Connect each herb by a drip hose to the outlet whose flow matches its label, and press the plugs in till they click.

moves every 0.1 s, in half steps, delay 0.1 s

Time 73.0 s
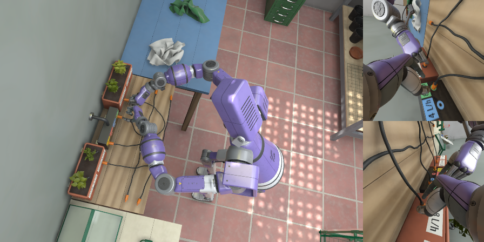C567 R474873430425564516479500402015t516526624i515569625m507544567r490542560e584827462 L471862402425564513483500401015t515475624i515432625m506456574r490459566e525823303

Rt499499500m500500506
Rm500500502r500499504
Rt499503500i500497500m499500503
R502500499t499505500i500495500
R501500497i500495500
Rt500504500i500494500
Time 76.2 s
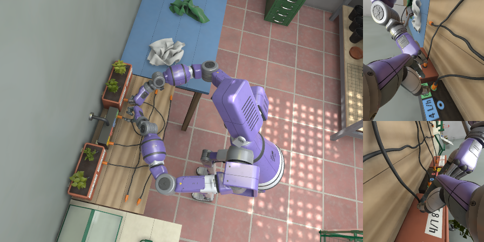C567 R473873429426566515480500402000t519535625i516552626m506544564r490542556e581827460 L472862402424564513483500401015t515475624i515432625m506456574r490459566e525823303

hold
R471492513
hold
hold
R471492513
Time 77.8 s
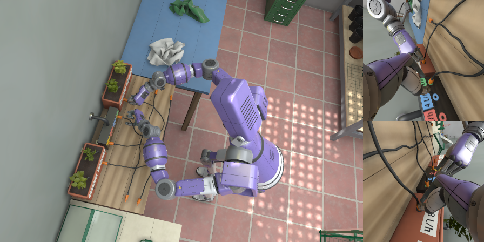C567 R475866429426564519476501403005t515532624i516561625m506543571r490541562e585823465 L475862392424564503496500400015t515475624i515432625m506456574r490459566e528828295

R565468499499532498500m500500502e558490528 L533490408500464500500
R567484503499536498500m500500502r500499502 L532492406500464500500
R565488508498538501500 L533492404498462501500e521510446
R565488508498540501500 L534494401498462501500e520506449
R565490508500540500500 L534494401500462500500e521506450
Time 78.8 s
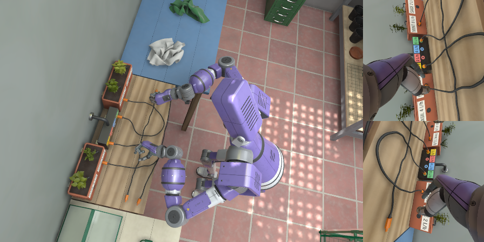C567 R510859434453564560421499439015t515526624i515568626m506543574r490540566e607827470 L491859339438565455559500419015t515475624i515432625m506456574r490459566e541833267

R552512513502540499500 L507516397498462501500e529492453
R550516514501540497500 L504520396497462499500e529488453
R549520515499540498500 L501520395499462498500e529486457
R547524516500540500500 L501522395500462500500e531488456
R545524517502538499500 L500520398498462501500e531488461
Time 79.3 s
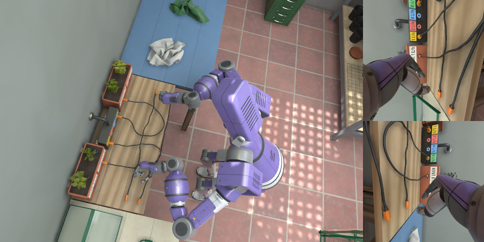C567 R525863439477565573404499471015t515526624i515568626m506543574r490540566e609834467 L493864311457565437583500444015t515475624i515432625m506456574r490459566e549831254

R543526518502538499500 L501524400498462501500e530488466
R541532517500538500500 L500528402500462500500
R528546510500534504500 L501542434502468504500
R514556506501526506500 L500552466502476508500
R505544502500514504500 L500544491501486506500
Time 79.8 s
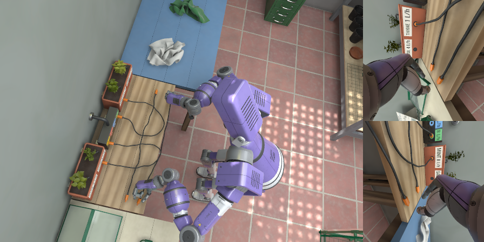C567 R534873442498564577400496501015t515526624i515568626m506543574r490540566e609843461 L494873291475564428595503470015t515475624i515432625m506456574r490459566e556831249

R501520502499506503500 L499520498
L499504503
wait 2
L500500500
R499502498 L500502500
R497518499 L503514501501512502500
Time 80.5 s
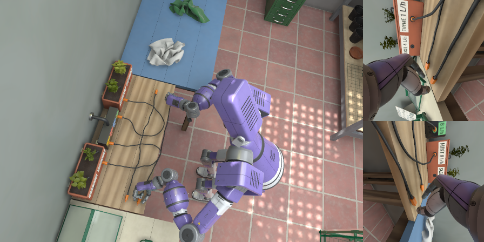C567 R534876443500565576400495503015t515526624i515568626m506543574r490540566e610844460 L494876291476564427596504473015t515475624i515432625m506456574r490459566e556833250

R496534502500498500500 L504530500500522500500
R498536501 L504534500500520500500
R500526500 L503530501
R500514500e498498501 L500518500
hold
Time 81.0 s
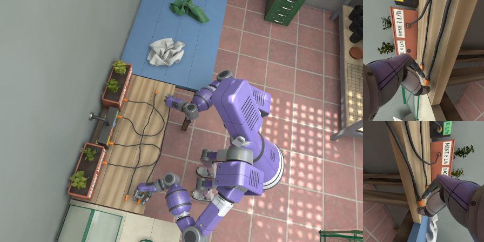C567 R534883443499564576400495503015t515526624i515568626m506543574r490540566e611846459 L495883291468564430592505462015t515475624i515432625m506456574r490459566e559832247

hold
hold
Rt500506500i500495500 Lt501495500i500505500
hold
Ri500494500 Lt501495500i500506500
Rt500504500i500494500 Lt502495500i501506500
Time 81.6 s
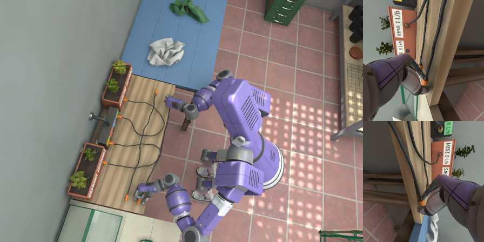C567 R534883443499565576400495502008t515530624i516564626m506543574r490540566e610845459 L495883291468564430592505462010t513471624i515436626m506456574r490459566e559832247

Rt500504500i500494500 Lt502495500i501506500
Rt500504500i501494500 Lt502495500i501506500
Rt500503499i501495499 Lt501499500i500502500
Rt501511496i502488495m500500498r500501498 Lt502492498i501508497m500500499r500500499
Rt502518493i503482492m500500497r500500497 Lt502485495i502515494m500500497r500500497
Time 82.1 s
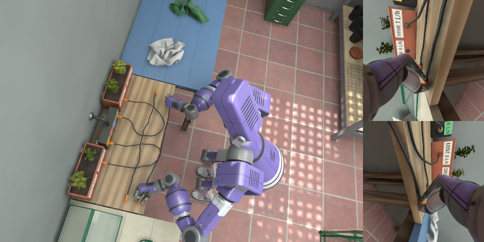C567 R534883443499565576400495503004t515532625i516559626m506543574r490540566e610845459 L495883291468564430592505462005t514469625i516441626m506456574r490459566e559832247

Rt502520493i503481492 Lt502487496i502512496
Rm500500497r500500497 Lt502490497i501508497m500500497r500500497
Rm500500497r500500497 Lm500500497r500500497
Rt502520493m500500497 Lm500500497
Rm500500497r500500497 Lm500500497r500500497
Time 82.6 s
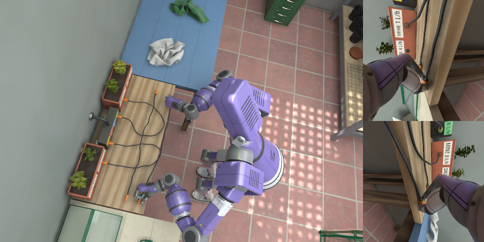C567 R534883443499564576400495503003t515533624i516558625m507544570r490540561e610845459 L495883291468564430592505462004t514468624i516442625m506456570r490459561e559832247

hold
R502492499m500500497r500501497 L503492501499500498500m500500497r500499497
R505476497501500497500 L505478502498500496500
R501454493502496495500m500500497r500501498 L505454502498504496500
R487432489501490493500 L501430502497512495500m500500497r500499498e494458480
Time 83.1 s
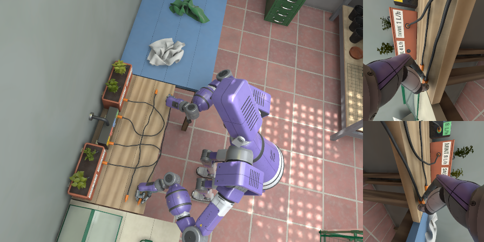C567 R534878442499564577400497502003t515533624i516558625m507544565r490541557e610844460 L495878291468564430592503461004t514468624i516442625m507456566r490458557e559831246

R466422486499480494500 L490420503497520495500
R444430484500472496500m500501498r500502499 L477428503498528496500
R431442480502466499500 L469444505499534498500i502510497m500499499r500499499
R430456471500462500500 L464460505500538500500t502488496i502512496
R435470462500462500500 L464476505502538499500t502486496i502514495
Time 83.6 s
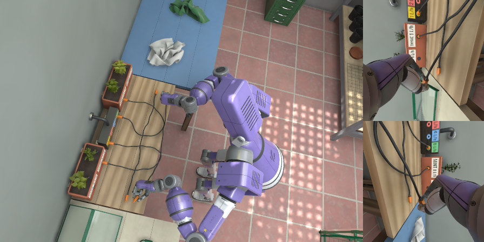C567 R520862437482564575403500476003t515533624i516558625m507545563r490543556e601839462 L489862293453564439579500439004t514468624i516442625m507455563r490457555e561818239

R442484454498462501500e473488501 L463484506502538499500t502484495i502515494
R449496450498462501500 L465494507500536500500t502482494i503517493
R451500447500462500500 L465500507500538500500t502480493i503519492
R455504445500462500500 L464504505500538500500
R454506443498462501500 L463506506503538501500
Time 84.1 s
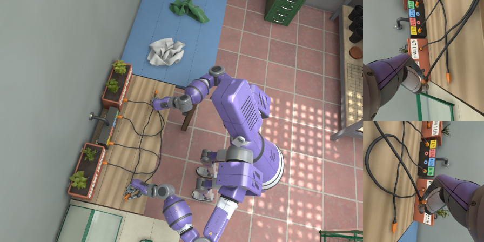C567 R505860423458564564416501445003t515533624i516558625m507545563r490543556e594838460 L479860295436564458554499416004t514467624i516442625m507455563r490457555e564811236

R450508445498462501500 L461508507502538499500
R447508447498462501500 L459508508500538500500
R444510446500462500500 L455508510500538500500
R441510448500462500500 L454512511502538499500
R443510453500466500500 L455508510502534499500e464478517
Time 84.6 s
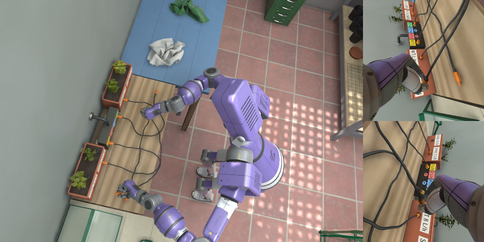C567 R490862408439564547439501420003t515533624i516558625m507545563r490543556e586838457 L468863298426565482523499403004t514467624i516442625m507455563r490457555e561810237

R451508463498472501500 L459506508501526502500
R460508471498478501500 L467504506501520502500t503483494i503517493
R465506476500480500500 L472508506500520500500t502488496i502511496m500500499
R457510471500478500500 L466506504500522500500t502492498i501508498
R444512462500472500500 L455510510500528500500
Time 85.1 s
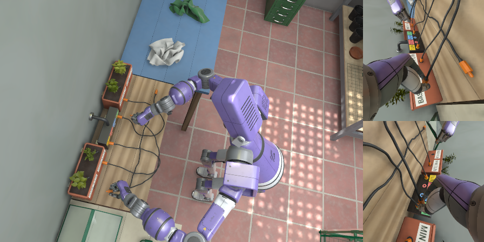C567 R478864399430564533458500409003t515533624i516558625m507545563r490543556e577835453 L458864300424564498503500400004t514468624i516442625m507454562r490457555e554808242

R436514457499468498500 L448514514500532500500
R440510459499470498500 L450512513500532500500t501490497i502510496
R454506472498476501500 L464508510501524502500t501491498
R474502484e474476489 L482504505501514502500t500491498
R493502495500496500500 L494500501i501509497
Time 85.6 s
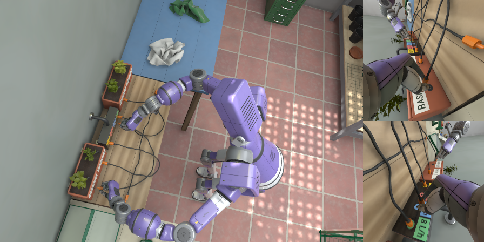C567 R465867389425564516479500402003t515533624i516558625m507545563r490543556e565828447 L448867304425564516480501402005t515468624i516442625m507455562r490457555e545818252

hold
hold
hold
R496512500498500496500 L496510500498500496500
R491522500499500494500 L492520502498500492500
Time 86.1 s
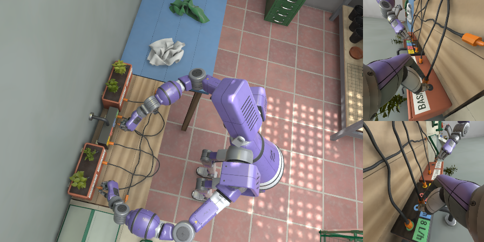C567 R465868389426565516479500402003t515533624i516558625m507545563r490543556e565827447 L447868304425565516480500402005t514468624i516442625m507455562r490457555e544818252

R489528501498500492500 L488526504498500492500
R489526501498500492500 L488524502498500492500
R489518501 L489514501
R491508500 L490506503
R492502502 L492502502
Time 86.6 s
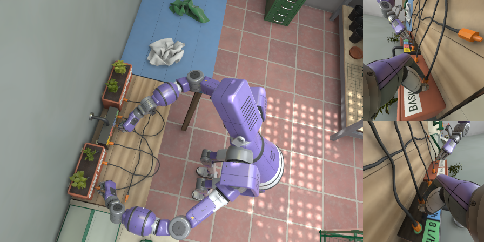C567 R462873389429569515479500402003t515533624i516558625m507545563r490543556e562827443 L445872304429569515480500402004t514468624i516442625m507455562r490457555e540820258

R492500502 L492500502
R494500501 L491498500
R494500501 L494500501
hold
R498500501 Lt500489497i502511497
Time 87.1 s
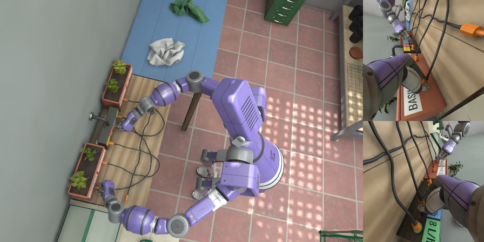C567 R461873390429569515479500402003t516533624i516558625m507545563r490543556e561827442 L443872304429569515480500402004t514468624i516442625m507455562r490457555e539820259

Lt500487496i502512496
Lt501485495i503514495
Rt502523491i504479491 Lt501480493i503519492m500500501r500500501
Rt503527489i505475489 L496500500t502473489i504526488
R496500500t503528488i505475488 Li504526487
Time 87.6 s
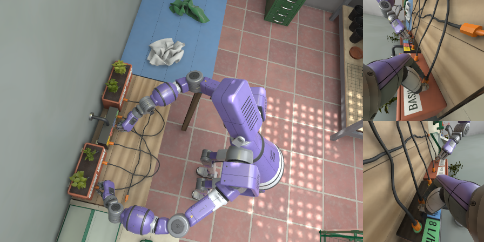C567 R461873390429569515479500402003t516534624i516558625m507545563r490543556e561827443 L443873304429569515480500402003t514467624i516442625m507455563r490457556e539820260

R493496504i505474488 L494496501t503472488i505527487
R492494506 L491494500
R489496510 L488496499
R488502511500502500500 L487500498
R489504508 L486502499
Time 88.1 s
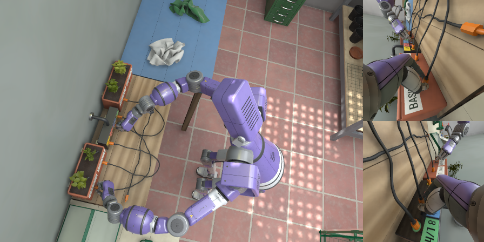C567 R460873390429569515480500402002t517535624i516559625m507545563r490543556e561827442 L443872304430569515479500402002t514466624i517442625m507455563r490457556e538820261

R488504507 L488502502
R488502507t501526489 L488500504
R488500507 L488498504
R489496508 L489494501
L488494499
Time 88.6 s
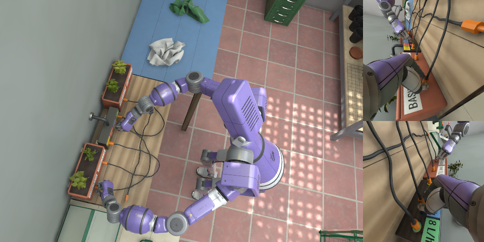C567 R460873390429569515479500402002t517535624i516559625m507545563r490543556e560827441 L442872304429569515479500402003t514466624i517442625m507455563r490457556e538820262

R489500510 L488498499
hold
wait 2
R493502508t500514495i503486495 L493500499t501486496i501515495
R499502507t500501500i500499500 L499500498t500499500i500501500
R509502504502500504500t500499500i500501500 L509502495500500504500t500501500i500499500
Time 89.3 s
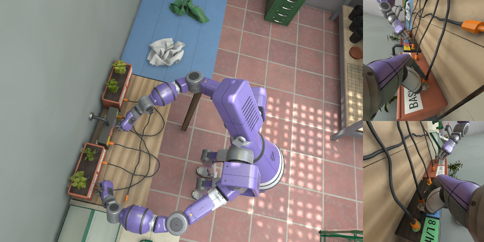C567 R460873390429569515479500402003t517535624i517560626m507545563r490543556e561827442 L442872304429569515479500402003t514466624i516441626m507455563r490457556e538820261

R521504500502500508500t500498500i499501500 L519504492502500508500t501501500i501499500
R529504498502500508500t500498499i499501499 L525506491502500508500t500502499i500499499
R529504496501500506500t500497500i499501499 L525504491501498506500t500502499i500498499
R520502496t500493500i500506499m500499504r500498504 L518504495500500504500t500507500i499492499m500501504r500502503
R510502497501500502500t499494501i500506500r500497506 L510504497501500502500t501506501i499491500m500502507r500501505
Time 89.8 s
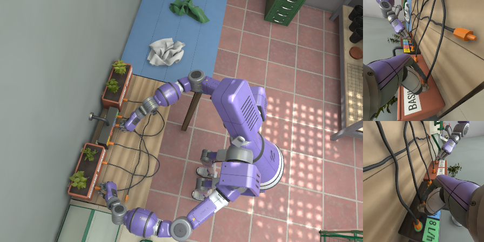C567 R465873390426565516479500402008t517531624i515563625m507545563r490543556e566830446 L447873303426565515480500402008t514469623i517438625m507455563r490457556e544822254

R504500498m500499508r500498507 Li499494500m500502507r500501505
Rr500499506 L502500499i499499500m499501507r500501506
Rt499499500m500500503r500500504
Rm499500502r500500503 Lr500501504
Rt500504500i500497500m499500504 Lt500496500i500502500m500499502
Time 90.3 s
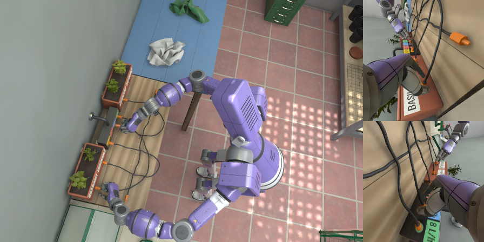C567 R466873390425565516479500402015t515526624i515569625m507544571r490541565e566830446 L448873302425565515480500402016t515475625i515431625m506457573r490459565e545822254

R500498500t500505500i500495500 L501502502t500494500i500504500
L502502504
R502498499t499504500i500495500 Lt500495500i500504500
Rt499504500i500495500 Lt500495500i500504500
R500500500i500495500 Lt500495500i500504500
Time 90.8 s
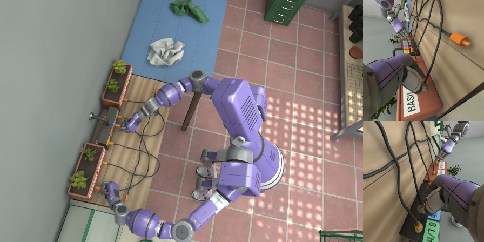C567 R466873390425565516479500402006t515532624i516562626m506543574r490541566e566830446 L448874303425565516480500402006t515468625i516436625m506456574r490459566e545822254

Rt500504500i500495500 Lt500495500i500504500
Rt500504500i500495500 Lt500495500i500505500
Rt500504500i501495500 Lt500495500i500505500
Rt500504500i501494500 Lt500495500i501505500
Rt500505500i500499500 Lt500500499
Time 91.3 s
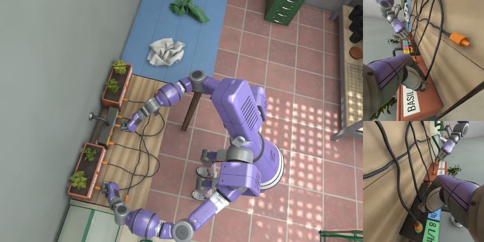C567 R466873390425565516479500402000t515536625i516556626m506543575r490541566e566830446 L448874303425565516480500402000t515462625i516442626m506456574r490459566e545822254

Rt501504499i501495498m500500499 Lt500494498i501506498m500500499
Rt501510497i502488496m500500497r500500498 L498500501t500488496i501511496m500500497r500500497
R496498497t501514495i503484494r500500497 L496496502t501485495i502513495
R493496495i502484495m500500497 L495492503m500500497r500500497
R492496497m500500497r500500497 L493492504m500500497r500500497
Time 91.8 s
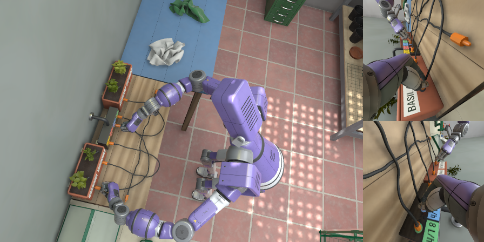C567 R466873389426565516479500402000t516538625i517555626m506544572r490541563e566830446 L448873303425565516480500402000t516461624i516443626m506456572r490459563e544822254

R491498500t500512496i501487495m501500497r500500497 L490496503m500500497
R490498503501500502500t500514496i502486495m501500497 L490498503m500500497r500500497
Rm500500497r500500497
Rt500514495m500500497 Lm500500497r500499497
Rm500500497r500501497
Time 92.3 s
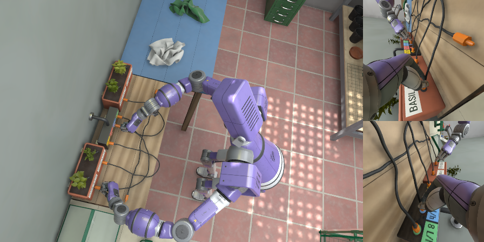C567 R465872388425565516479500402000t516537625i516554626m506544567r490541559e565830445 L448872303426565516479500402000t516460624i517443626m506456567r490459559e544822254

hold
R489502506m500501497r500501498 L488500499t500487496m500500497r500499498
R486502507 L486500499
R482500509 L481498499
R479498511r500501499 L478496501
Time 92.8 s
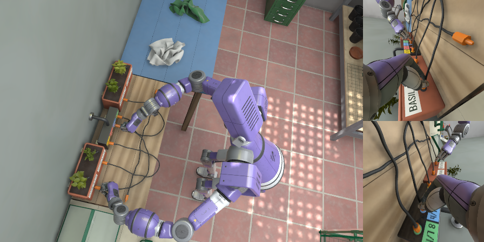C567 R465873389426565516480500402000t517537625i516554626m507545563r490542556e565830445 L447873303426565516479500402000t517460625i517443626m506456564r490458556e544822255

R477496512 L476496501
R475496513 L472496503
R472496515t497509497i502490497 L470496502
R470498516m500500502r500499502 L468496503e483494518
R471500518
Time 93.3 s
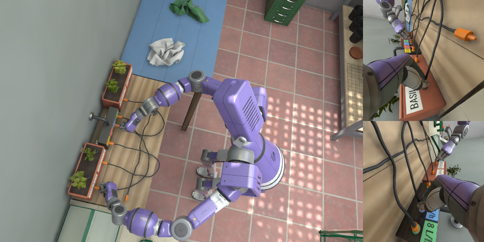C567 R463871389425565515480500402000t518538625i517553626m507545563r490543556e564828444 L445872303426566516479500402000t519461625i517443625m506456564r490458556e541821257

Rm500500503r500499503
R478506514501502502500
R478506514
hold
R481506515m500499501r500500501 L478498501i501513496m500499499r500499500
R491506509t498504498i500497498m500499503r500499502 L489502501t497493497i500507498m500500502r500500502
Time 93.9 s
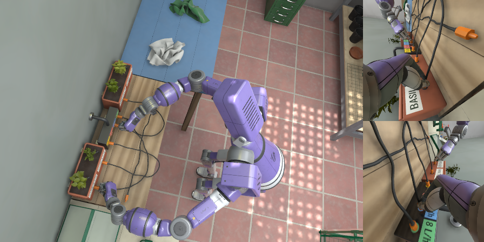C567 R463871389425565515480499402000t518538625i517553626m507544566r490542559e563828445 L445872303426566516478500402000t519461625i517443625m506455563r490457556e541821257

R505500502t497495500i498507500m500499505r500499505 L504500498t496505499i499497499m500503504r500501505
R519478497501504502500t498489500i498514499m500500506r500499506 L516478496501494502500t496513500i498491500m500503508r500503509
R532452497500510500500t498487500i498514499m500500505 L528452494501490502500t497514500i498489500m500500508
R549448511500520500500t499492500m500500502 L544446493498480501500m500499506r500501505
R553464528500530500500i500504500m500500501r500500501 L546458494498472501500t500504500i500497500m500499504
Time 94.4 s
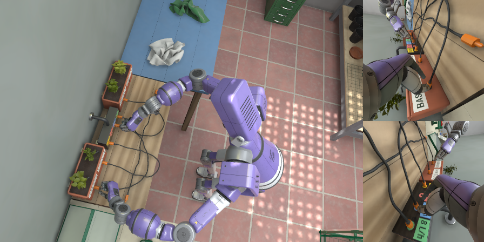C567 R469864390426564521473500404014t515526624i515567625m507544573r490540566e568830449 L450865302424564509487499401014t515474625i515432625m506457572r490460565e548815248

R545482537500532500500t500499500 L540476495500470500500
R538488537500530500500 L531488495502470499500
R533494532502528499500 L528494497502474499500e514462484
R531494529500526500500 L527494499502478499500e513472486
R528494528501522502500 L525496500502480499500
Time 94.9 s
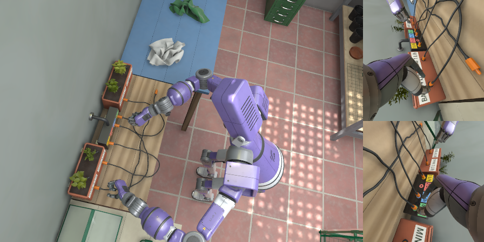C567 R480860400434564539448499414015t515526624i515568625m507544574r490540566e577835452 L459861300424564491511500401015t515475625i515432625m506457574r490460566e554805240

R530498527502522499500 L524498499501478497500
R533494532500526500500e518504509 L526494498500472500500
R539496540500532500500 L530494493500466500500
R543496547502536499500 L530494493501464502500
R541498548502536499500 L528496497501464502500
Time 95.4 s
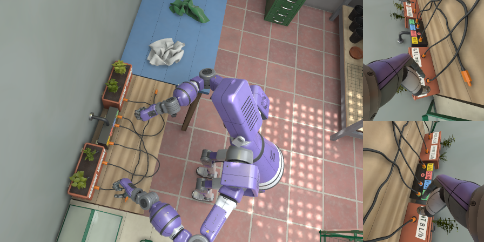C567 R490859410446564555429500430015t515526624i515568625m507544574r490540566e582837455 L467860299429565473536500407015t515475625i515432625m506457574r490460566e559809238

R538500550500538500500 L526500498498462501500
R536504551500538500500 L523502497500462500500
R532506551500536500500 L521504498500464500500
R530508552502536499500 L519508497500464500500
R526512554502536499500 L515510499498464501500
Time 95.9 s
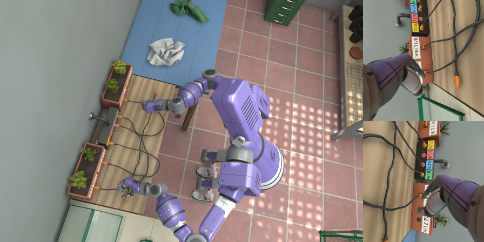C567 R500860424467564569410500457015t515526624i515568625m507544574r490540566e587840456 L473860297441565451564500423015t515475625i515432625m506457574r490460566e557814240

R525514557500538500500e508502503 L512514498500464500500
R522518559500536500500 L511516499500464500500
R520516559502536499500 L508518498499464498500
R520518559502536499500 L508520498497464499500
R519520558500536500500 L506522499498464501500e470526538
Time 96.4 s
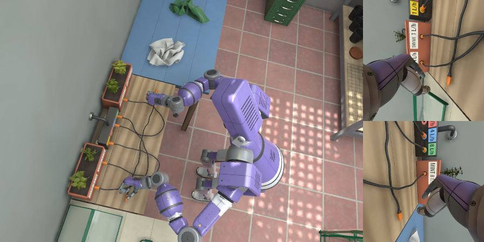C567 R506864440491564576401500489015t515526624i515568625m507544574r490540566e589841456 L477864296460565435586500448015t515475625i515432625m506457574r490460566e550821248

R519524558500536500500 L507526501501464502500
R516528552501534502500 L504530500501466502500
R511542537501530506500 L504542500500470504500
R506550520502524508500 L502548499501476506500
R500538504501514506500 L500536500501486506500
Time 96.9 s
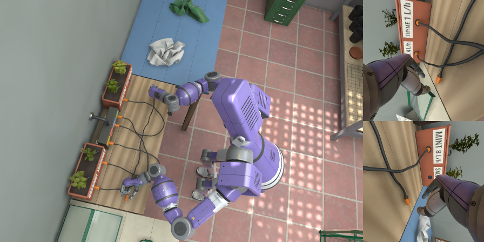C567 R511874451511564576402496518015t515526624i515568625m507544574r490540566e591845453 L479874296478564427597503475015t515475625i515432625m506457574r490460566e545830258

R500518500 L500518500
hold
R500500500
hold
hold
R500518500500502500500 L500518500500496500500
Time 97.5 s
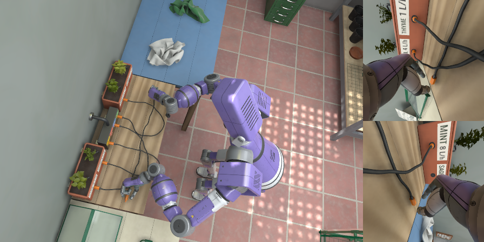C567 R511876451512564576402495520015t515526624i515568625m507544574r490540566e591846452 L479876296479564426597505477015t515475625i515432625m506457574r490460566e545831259

R500536500e500506496 L498536501500492500500
R500538500 L499538503
R501524502 L499524503
R502512499
hold
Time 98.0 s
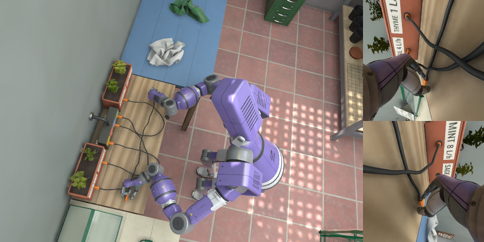C567 R511883451513564576402495521015t515526624i515568625m507544574r490540566e591847451 L479883296482564425598505480015t514474625i515432625m506457574r490460566e545834262

Lt501500500
hold
Rt500502500i499498500 Lt501496500i500503500
Rt500505500i499496500 Lt501494500i500505500
Ri500496500 Li500505500
Rt500504500i500495500 Lt501495500i500505500
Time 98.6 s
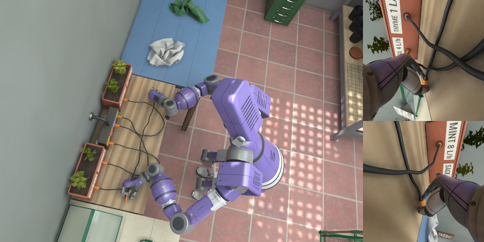C567 R511883451513564575402495521010t515529624i515565625m507544574r490540566e591847451 L479883296482564425598505480009t514470625i516436626m506457574r490460566e545834262

Rt500504500i500495500 Lt501495500i500505500
Ri500495500 Lt501495500i500506500
Rt500504500i501495500 Lt501495500i501506500
Rt500499500i500499500 Lt501494498i501506498
Rt501507498i501493498r500500499 L499502498t502485495i503515495m500500498r500500498
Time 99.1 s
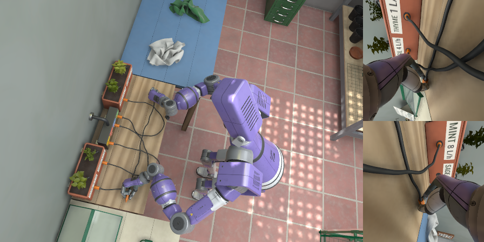C567 R511883451513564576402495521005t515532625i516561626m507544574r490540566e591847451 L479883296482564425598505480003t514467625i516440626m506457574r490460566e545834262

Rt501514495i502486494m500500497r500500497 Lt502482494i503518494m500500497r500500497
Rt502520493i503481492 Lt502488497i502512497
Rm500500497r500500497 Lt502487497i501513496m500500497r500500497
Rm500500497r500500497 Lt502485496i502515495m500500497r500500497
Rm500500497 Lt502483495i502517494m500500497
